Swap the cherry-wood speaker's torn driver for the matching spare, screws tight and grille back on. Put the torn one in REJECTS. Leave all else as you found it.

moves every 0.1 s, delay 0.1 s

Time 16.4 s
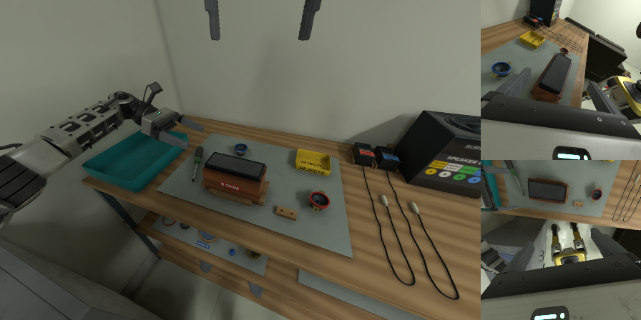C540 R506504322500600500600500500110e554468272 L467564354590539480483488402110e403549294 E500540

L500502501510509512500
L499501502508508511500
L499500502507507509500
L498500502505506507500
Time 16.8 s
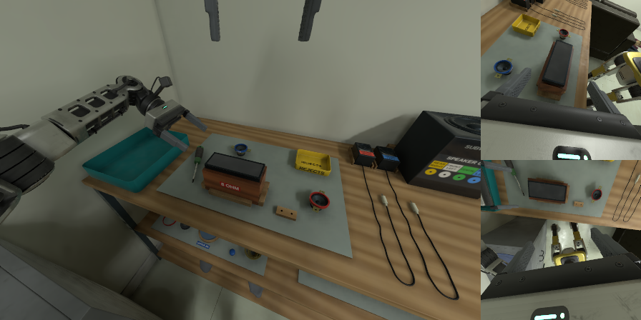C540 R506504322500600500600500500110e554468272 L467565354580555475473496404110e407543298 E500540

L498500501504504506500
L499500501503502504500
L499499500502501502500
L499499500500501501500
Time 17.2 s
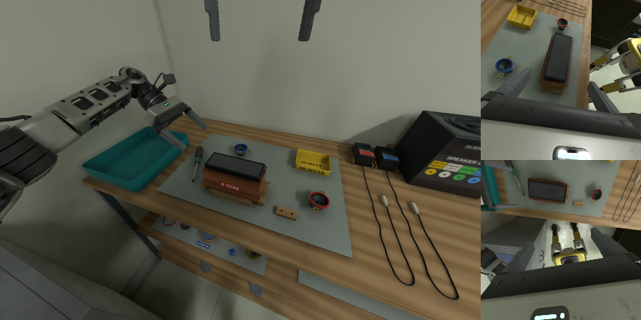C540 R506504322500600500600500500110e554468272 L466565355573564474466500406110e409539300 E500540

hold
L500500500500500500500
hold
L500501500
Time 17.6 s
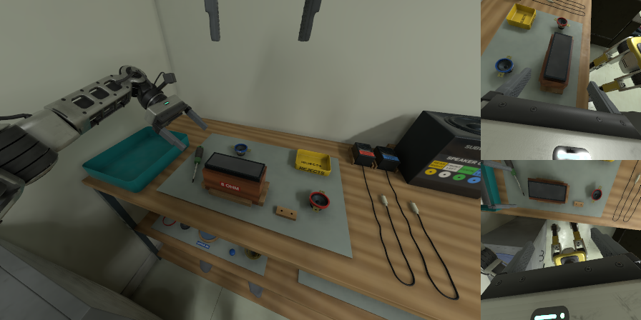C540 R506504322500600500600500500110e554468272 L466565355572564474466500406110e410539300 E500540

R499501500
R497503500499500501500
R493506500498500503500
R489508500498499505500
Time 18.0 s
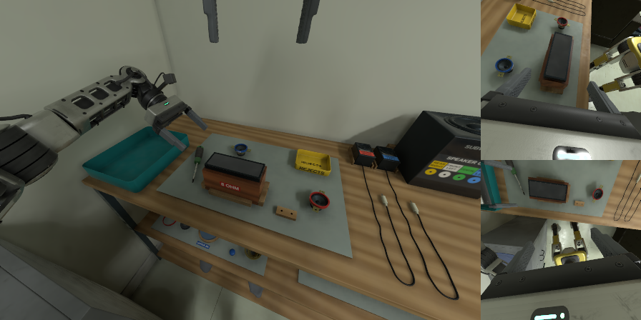C540 R505505322499600499600501500110e554468272 L466565355572564474466500406110e410539300 E500540

R485511500497499506500
R481513499495500508500e502510513
R477515498494500510500e504512516
R473515497493500511500e504513517
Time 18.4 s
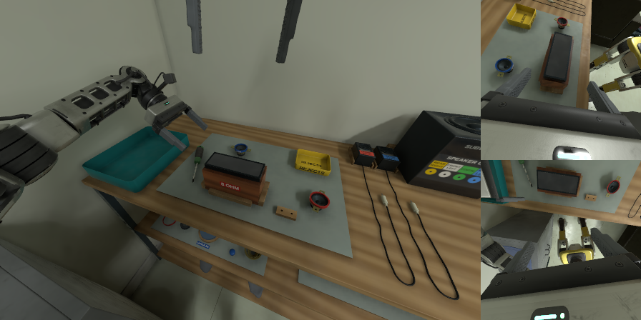C540 R498510322488599493599512500110e555471276 L466565355572564474466500406110e410539300 E500540

R470515494492501513500e504514518 L500499500
R467515492490502514500e505516519
R466514490488502516500e505519521
R464510488486503518500e506522522
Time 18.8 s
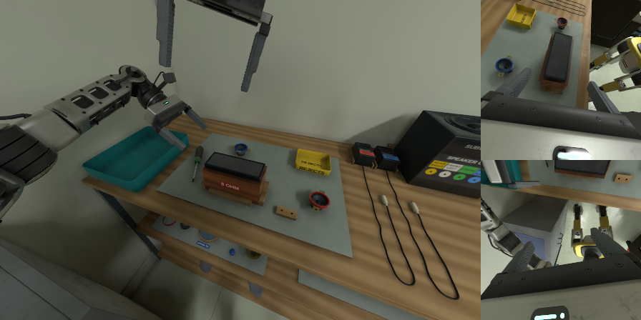C540 R484516319469593480595531495110e556477284 L466565355572564474466500406110e410539300 E500540

R463506487484505518500e507525522
R463500486482506519500e507527523
R464495485480507520500e508530522
R467489487477508521500e508534521
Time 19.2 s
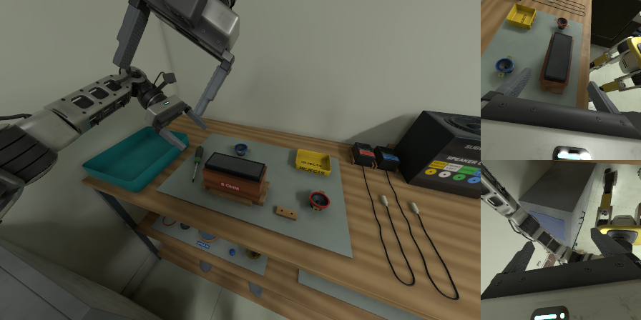C540 R470519314447577464585550481110e559488293 L466565355572564474466500406110e410539300 E500540

R471482490474509521500e508537520
R476475495472510520500e508539519
R482470501470511520500e509542517
R489466508467511520500e510545514
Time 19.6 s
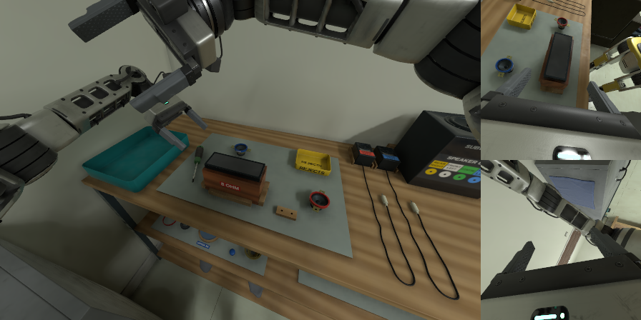C540 R456509309420534451559558444110e562503302 L466565355572564474466500406110e410539300 E500540

R498464516464511520500e510547511
R507464526462511519500e512549507
R516466536460511519500e511551504
R526467547456511520500e511552500
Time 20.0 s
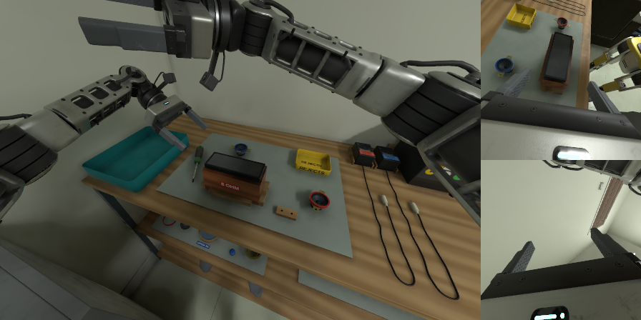C540 R456496316410489458536536414110e566523307 L466565355572564474466500406110e410539300 E500540

R536468557449509520500e510552496
R544469563443506521500e509543494
R544471560441501520500e505529495
R537473549443494519500
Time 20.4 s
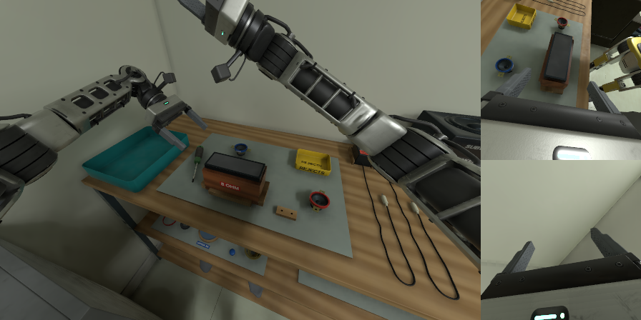C540 R473480343419442504523462410110e571544306 L466565355572564474466500406110e410539300 E500540

R527475538445489519500
R516479527447485518500
R506486518448483516500
R496494511450482513500e492487504
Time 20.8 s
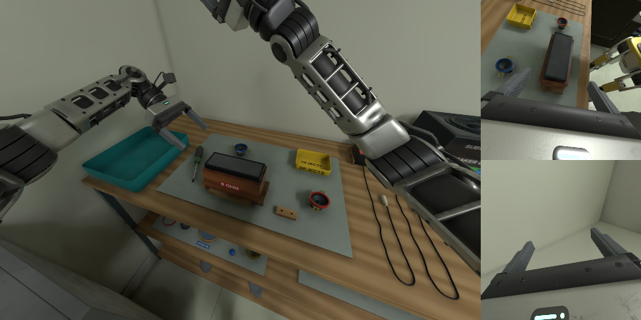C540 R483470358431441541551419471110e571547305 L466565355572564474466500406110e410539300 E500540

R487505505451483510500e494483504
R479517501452485505500e492482504
R472532498454488499500e493482503
R468547496457491492500e491480503
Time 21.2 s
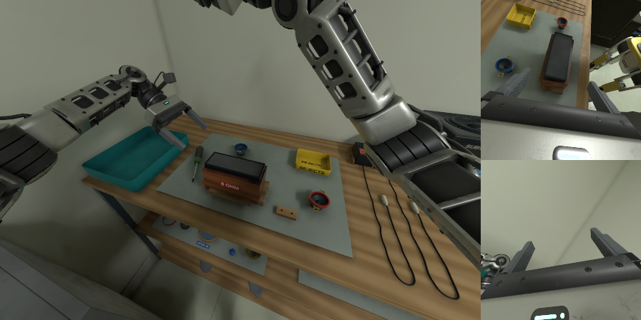C540 R477474360423471557559431543110e567541307 L466565355572564474466500406110e410539300 E500540

R468563494459494485500e491480502 Le500500500
R472578493462497477500e491479502 Le500501500
R482588493465500471500e490478501 Le500501500
R495589492470502468500e491478500
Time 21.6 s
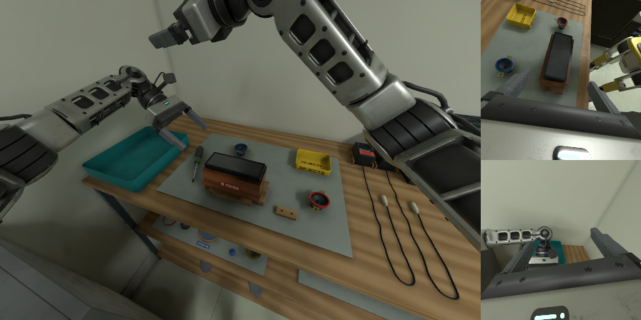C540 R464504357420527553540457581110e564532308 L466565355572564474466500406110e410539300 E500540

R507581491474502469500e492480499
R518570491477503471500e492483499
R525559490480503472500e490483499
R528548490482504475500e492483498
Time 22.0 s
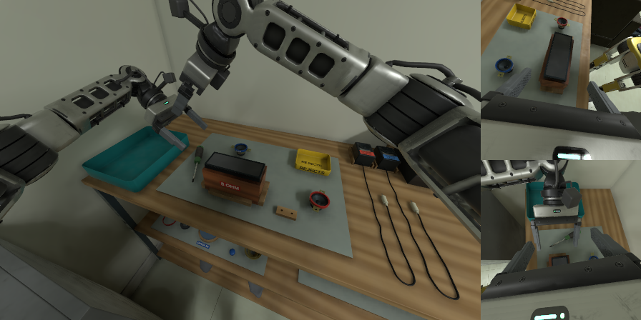C540 R468538354446576536528476593110e560524308 L466565355572564474466500406110e410539300 E500540

R530538490483504478500e493486498
R531529490485504480500e494489498
R530522490487504482500e494489498
R527516491488504485500e495490498
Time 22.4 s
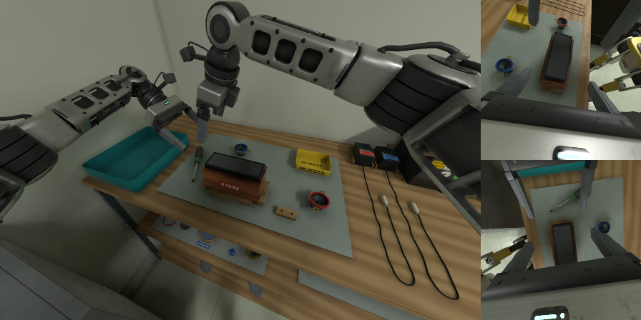C540 R480552350472594520527488595110e557518307 L466565355572564474466500406110e410539300 E500540

R524511492490504487500e495491498
R520507493492504489500e496493498
R516504494493503492500e497493498
R513503495495502494500
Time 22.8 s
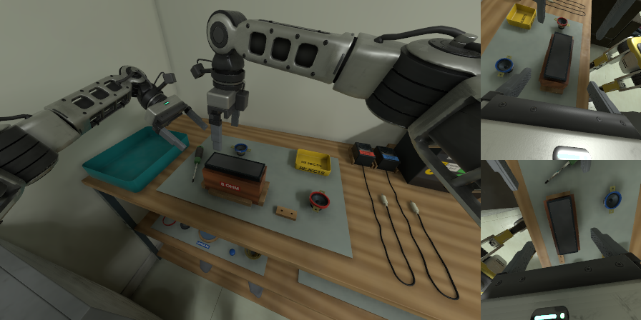C540 R491558346494600505532498595110e555515306 L466565355572564474466500406110e410539300 E500540

R509502497497501495500
R505501498498501497500
hold
hold
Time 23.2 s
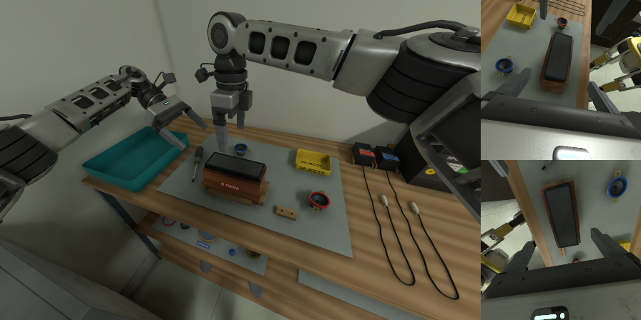C540 R495558344500600500534500594110e555513306 L466565355572564474466500406110e410539300 E500540

R501505501 L496509502
R500510501500500500476 L492520503
R500516500 L492532503
R500518500 L496538502
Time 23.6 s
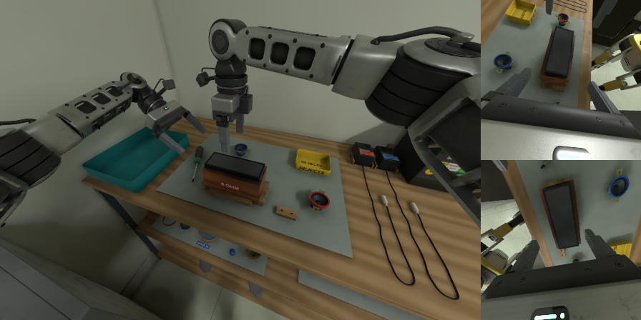C540 R495561345500600500534500594086e555514306 L464570356572564474466500406110e410541300 E500540

R500516500 L504537499
R500513500 L511531496
R500510500 L513521495
R500508500 L511512496
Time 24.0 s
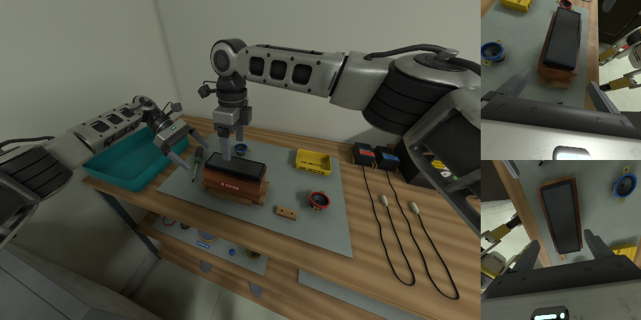C540 R495568345500600500534500594086e556518307 L466585355572564474466500406110e411548299 E500540

R500505500 L506506498
hold
hold
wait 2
R501507502e500500500 L507506501
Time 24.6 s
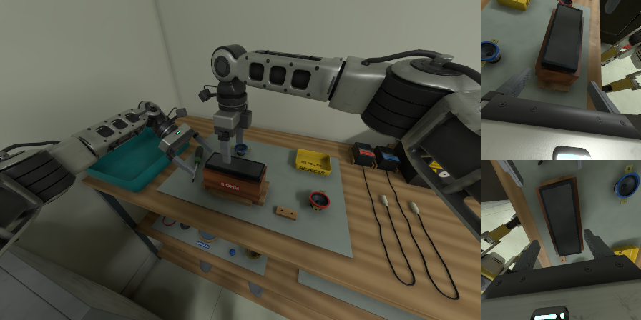C540 R495570345500600500534500594086e556519307 L469587354572564474466500406110e411550299 E500540

R501515503 L513513502
R501522505 L516516501
R501525505 L517515498
R500523503 L517515496
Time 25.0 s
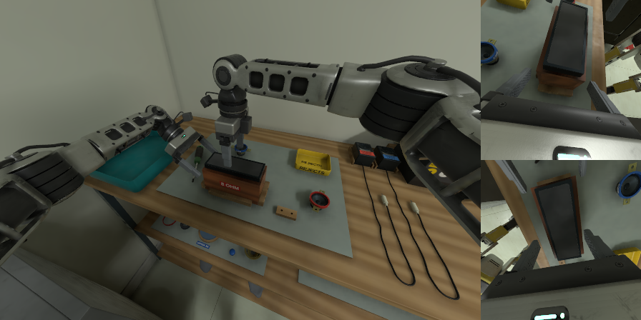C540 R495575346500600500534500594086e556521307 L473592355572564474466500406110e414552300 E500540

R500519502500501500500 L516514495
R500516501 L514513495e503503500
R500513500500500500500 L511511495e501502500
L507506497
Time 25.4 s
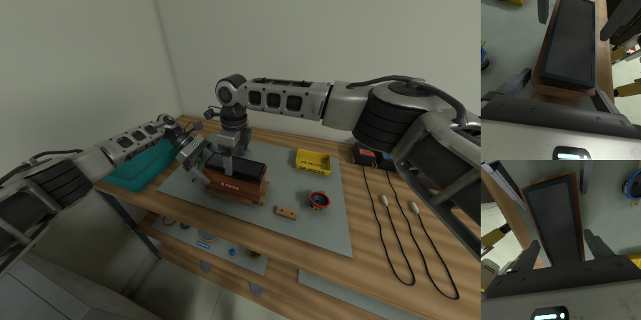C540 R495583347500600500535500594086e556526308 L479597353572564474466500406110e417554300 E500540

R500502500
hold
R500500500500500500460 L499499500500500500460
R500500500500500500460 L499499500500500500460
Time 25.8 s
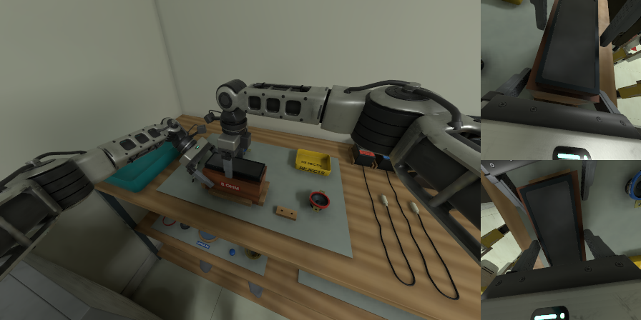C540 R495586347500600500535500594086e556527308 L482600352572564474466500406110e417555299 E500540

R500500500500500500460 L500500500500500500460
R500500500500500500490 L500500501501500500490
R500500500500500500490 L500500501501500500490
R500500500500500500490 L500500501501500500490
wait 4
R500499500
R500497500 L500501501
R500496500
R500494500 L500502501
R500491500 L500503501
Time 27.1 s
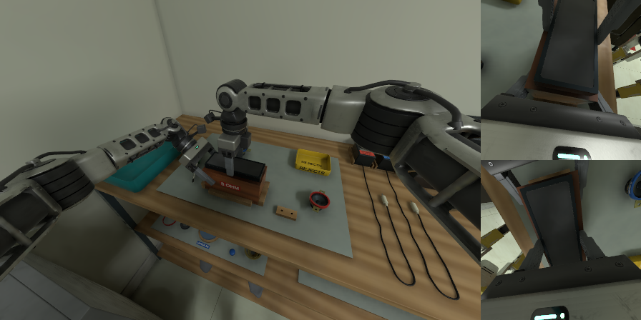C540 R495586347500600500535500594067e556527308 L482600352572564473465500406090e417555299 E500540

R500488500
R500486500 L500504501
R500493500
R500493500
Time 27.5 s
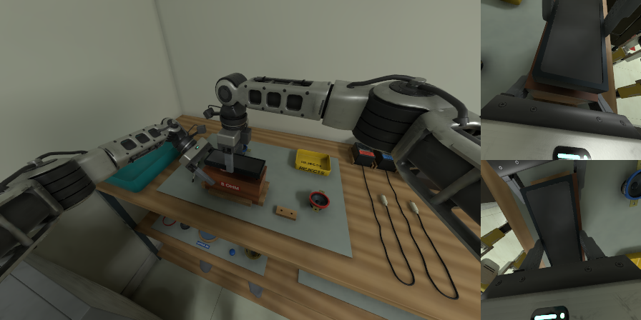C540 R495582347500600500535500594068e556526308 L482600352572564473465500406090e417555300 E500540

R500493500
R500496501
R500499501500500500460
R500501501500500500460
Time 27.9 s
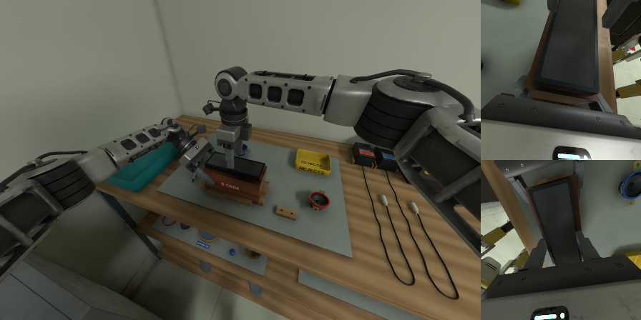C540 R495579347500600500535500594057e556524308 L482600352572564473465500406090e417555300 E500540

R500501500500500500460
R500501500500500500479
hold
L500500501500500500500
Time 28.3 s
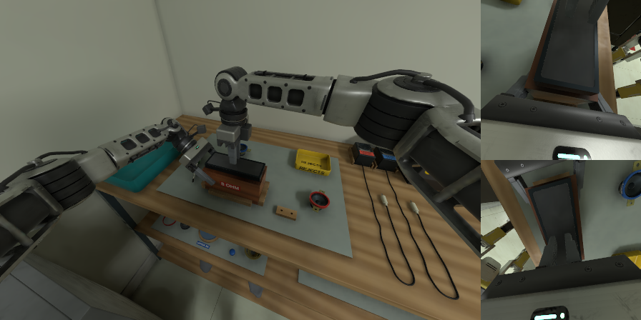C540 R495580347500600500534500594017e556524308 L482600352572564473465500406090e417555300 E500540

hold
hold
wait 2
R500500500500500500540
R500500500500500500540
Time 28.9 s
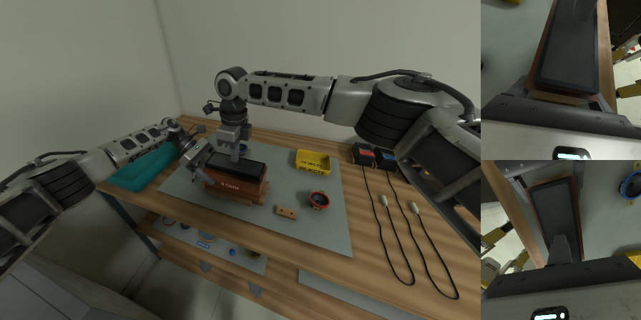C540 R495580347500600500535500594000e556524308 L482600352572564473465500406090e417555300 E500540

R500500500500500500540
R500500501500500500540
R500500501500500500537
hold
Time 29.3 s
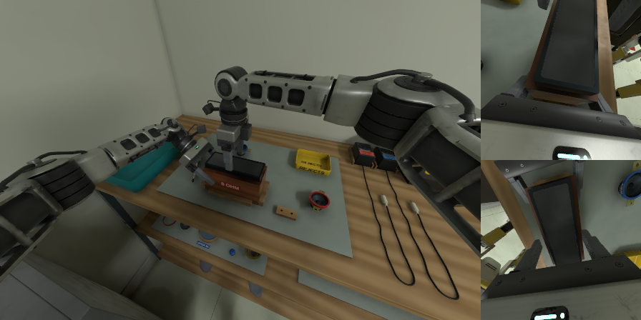C540 R495580347500600500535500594086e556524308 L482600352572564473465500406090e417555300 E500540

hold
R500501500
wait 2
R500501500
R500507501
R501513501
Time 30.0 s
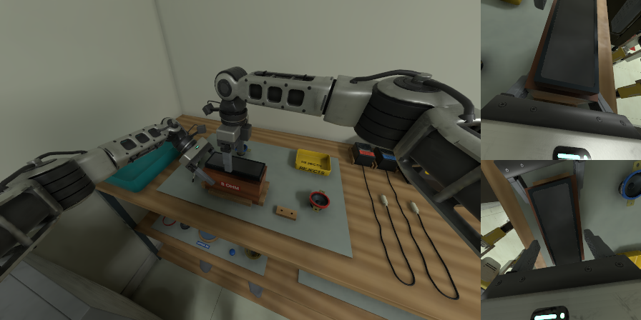C540 R495580347500600500534500594086e556524308 L482600352572564473465500406090e417555300 E500540

R500514501499500500500
R500513500
R500508500
hold
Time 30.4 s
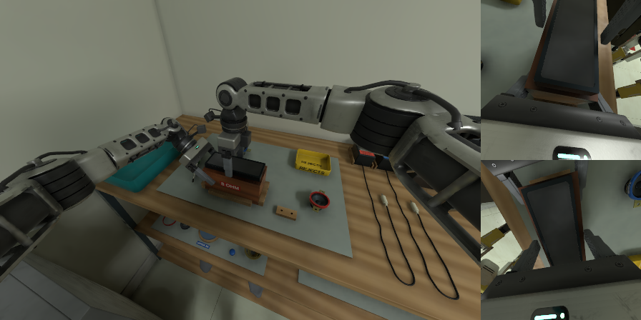C540 R495586347500600499535501594086e556527308 L482600352572564473465500406090e417555300 E500540

hold
R500500500500500500460
R500500500500500500460
R500500501500500500460
R500500501500500500490
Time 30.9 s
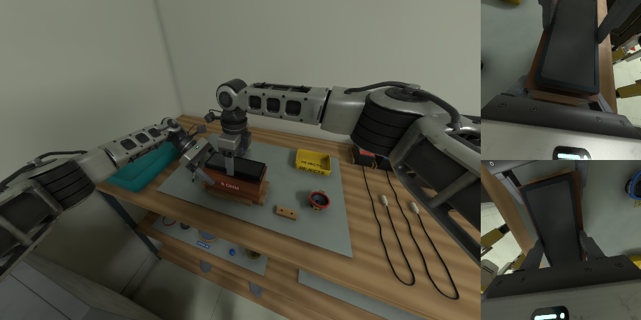C540 R495586347500600500535500594067e556528308 L482600352572564473465500406090e417555300 E500540

R500500500500500500490
R500500500500500500490
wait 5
R500498500
R500497500
R500495500
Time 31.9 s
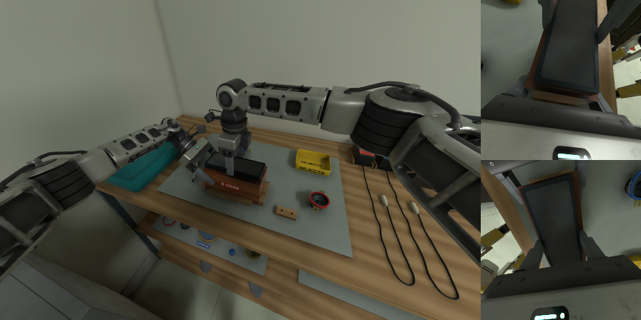C540 R495586347500600500535500594067e556528308 L482600352572564473465500406090e417555300 E500540

R500494501
R500493501
R500493500
R500492500
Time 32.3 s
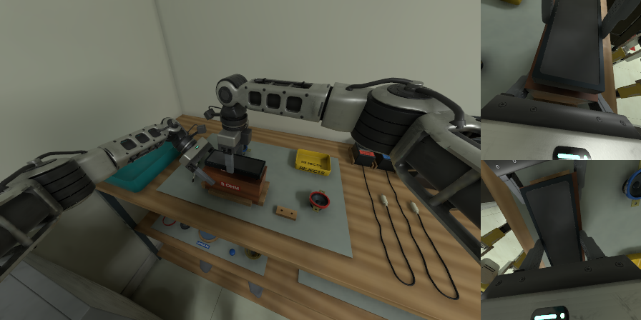C540 R495583347500600500535500594067e556527308 L482600352572564473465500406090e417555300 E500540

R500492500
R500493501
R500496500
hold
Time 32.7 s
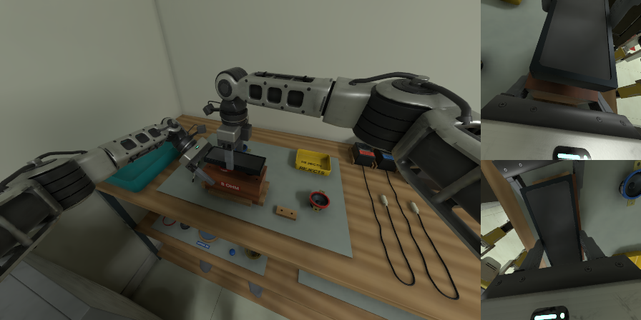C540 R495580347500600500535500594067e556525308 L482600352572564473465500406090e417555300 E500540

hold
hold
L500500500
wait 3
R509492504 L500500500500500500520
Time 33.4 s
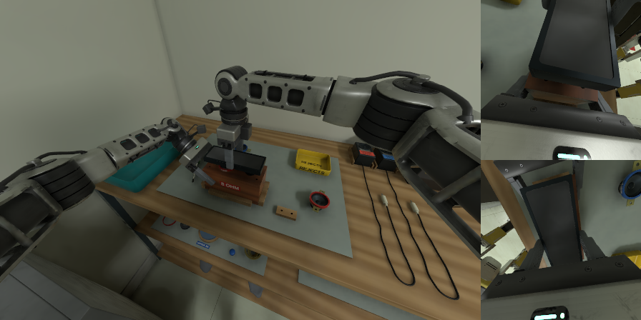C540 R495579347500600500535500594067e556525308 L482600352572564473465500406090e417555300 E500540

R521485508
R535485513
R544490516
R549499518
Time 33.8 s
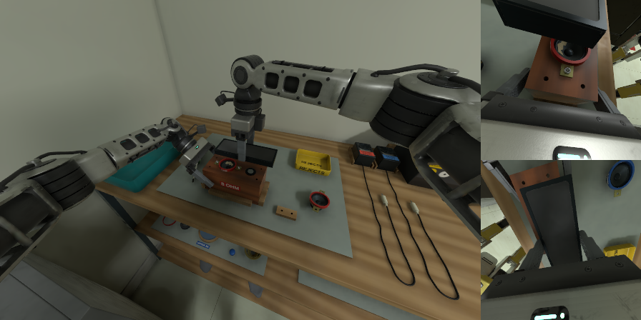C540 R506574351500600500534500594067e562523307 L482600352572564473465500406110e417555300 E500540

R549508517e529503495
R546518516e524507496
R542526516e521511495 L499499501
R535536513 L492493504
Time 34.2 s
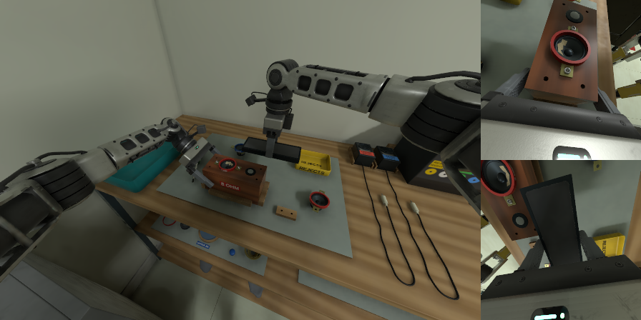C540 R527579359500600499535501594067e574525306 L482600352572564473465500406110e417555300 E500540

R528542510 L484485506
R518545507 L478481508
R511545504 L475479509
R505537502 L474477509499499500500
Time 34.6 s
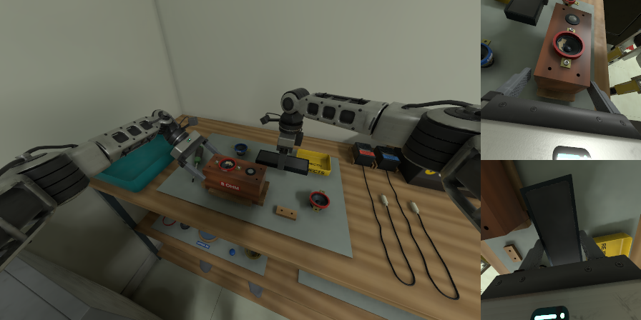C540 R538598363500600499535501594067e579534304 L474593355572564473465500406110e416552300 E500540

R501526500 L473476508498498501500
R500515500 L468471505495496502500
R499509500 L462466502491493503500
R499504500 L459465498489491503500
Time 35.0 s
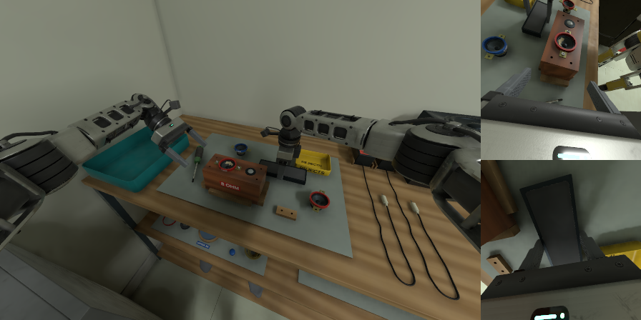C540 R539608363500600500535500594067e578540304 L461581357572564473470494405110e414546301 E500540

L459466494488489503500
L459466490486488504500
L459467487485488505500
L460468484484487505500
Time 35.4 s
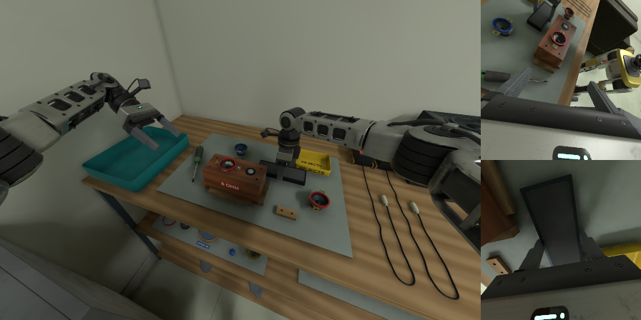C540 R538608363500600500535500594067e578541304 L443566354573563473487474404110e406538298 E500540

L461469481483487505500
Re500500500 L464472480484488504500e480484485
L468475480485488504500e480479484
L473479482487490504500e484474484
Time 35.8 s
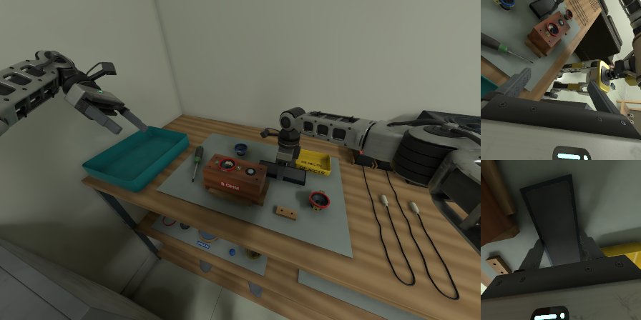C540 R538608363500600500535500594067e578541304 L427553346574561473508451413110e397531291 E500540

L478483485490492504500e488475485
L482486487491493503500e492475487
L483488487491494502500e496475489
L483488487492494502500e498474490
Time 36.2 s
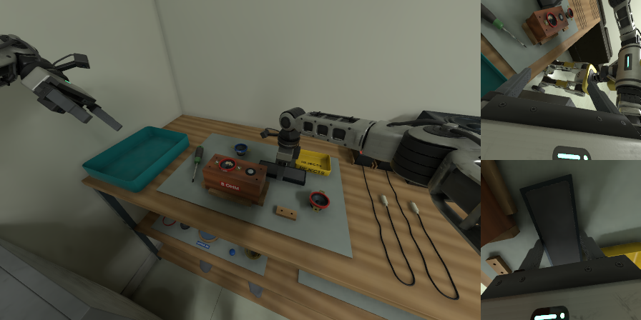C540 R538609363500600500535500594067e578541304 L418546340574561472520440422110e391521285 E500540

L484489487493494503500e500472490
L486490487493495503500e504471491
L490494490495496502500e504478494
L495498495
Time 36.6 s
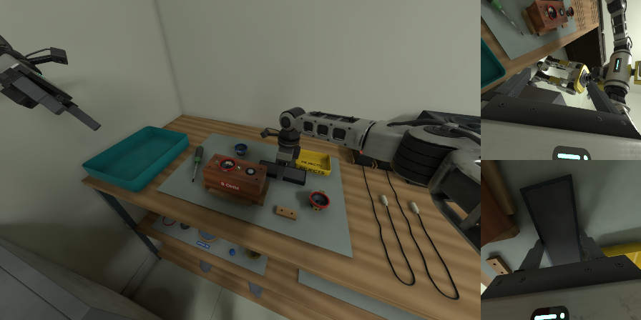C540 R538608363500600500535500594067e578541304 L412541334575560472529433432110e391509280 E500540

hold
hold
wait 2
R500500500501500500519
hold
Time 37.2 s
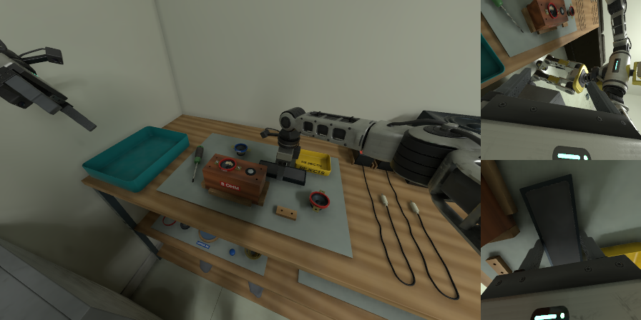C540 R538608363500600500535500594067e578541304 L410540333575560472530432433110e391506279 E500540

R501500500500500500500
R500500500
hold
hold
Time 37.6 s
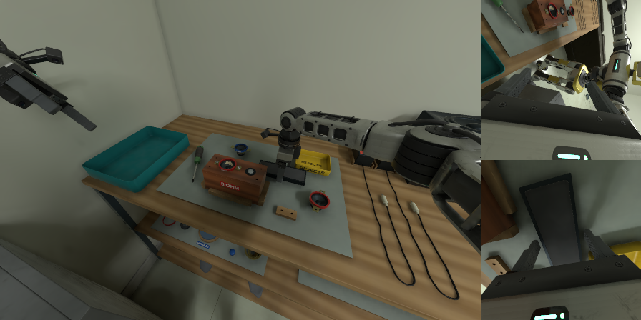C540 R539608363500600500535500594086e578541304 L410541333575560472530432433110e391506279 E500540

R500499500 L502500501499500500460
R500490501501502500500e501491500 L513499503497498501460e500500499
R500479501501506499500 L527497505495496502460e497501497
R499469502503514499500 L540495507493495502500e499501499
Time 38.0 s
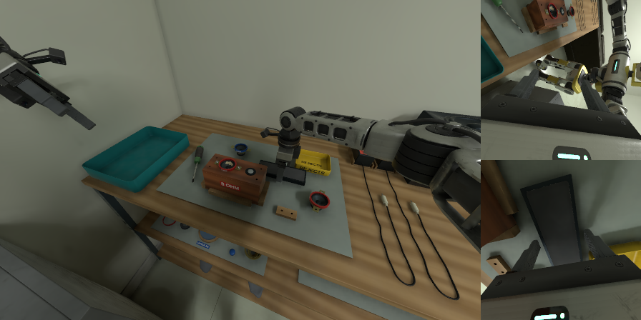C540 R538607363500600500536500593086e579539304 L413540333575560472531431435070e392506279 E500540

R499464505505523499500 L548494509492493502500e501501503
R498464508506527499500 L553494511491493503500e505504508
R497467509507527499500 L553494511491493503500e509502511
R494468512507527500500 L553494511491493502500
